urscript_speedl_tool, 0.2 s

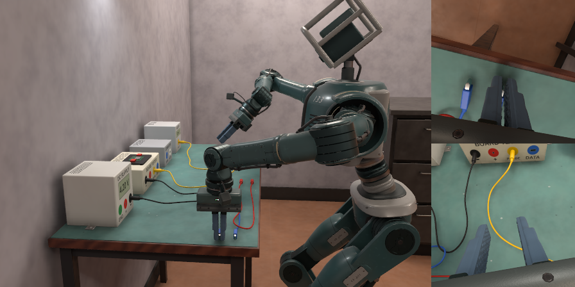R 19 336 1456, -70 71 -11, -15 1 99, 34. L 6 482 982, 0 100 1, -100 0 8, 5. Base. Camera 1280, 0 24 97, 100 1 0

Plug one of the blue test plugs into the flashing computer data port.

speedl(in_tool([0.000, 0.000, 0.000, 0.00, 0.00, 0.00]), a=5) # right
rq_move(176) # right
speedl(in_tool([0.000, 0.000, 0.000, 0.00, 0.00, 0.00]), a=5) # left
rq_move(255) # left
set_base([0.000, 0.000, 0.00])
